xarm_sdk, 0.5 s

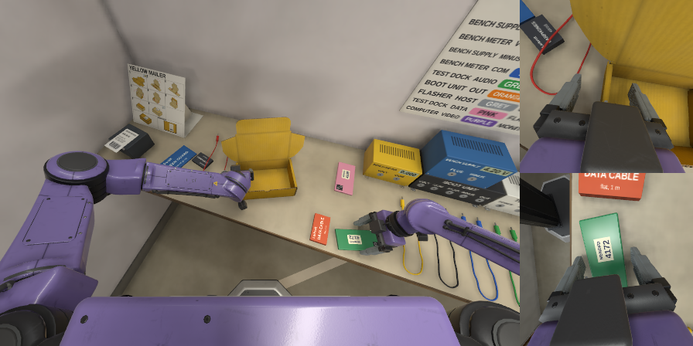R 311 -338 27, 1 35 -94, 100 -5 -1, 85. L 554 86 45, 70 6 -71, 8 -100 0, 88. Base. Head 0 56. Camera 123 0 689, 56 0 -83, 0 -100 0
right.set_servo_cartesian([311.3, -338.1, 26.6, -179.5, -20.2, 86.8])
right.set_gripper_position(770)
left.set_servo_cartesian([553.7, 85.6, 44.6, -179.7, -44.5, 4.7])
left.set_gripper_position(800)
base.move(0.0, 0.0, 0.0)
head.move(-0.1, 56.0)

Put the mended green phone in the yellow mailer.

right.set_servo_cartesian([310.0, -338.3, 17.1, -180.1, -20.2, 87.0])
right.set_gripper_position(526)
left.set_servo_cartesian([540.2, 142.1, 133.0, -177.4, -24.8, -7.7])
left.set_gripper_position(850)
base.move(-0.1, 0.0, 0.0)
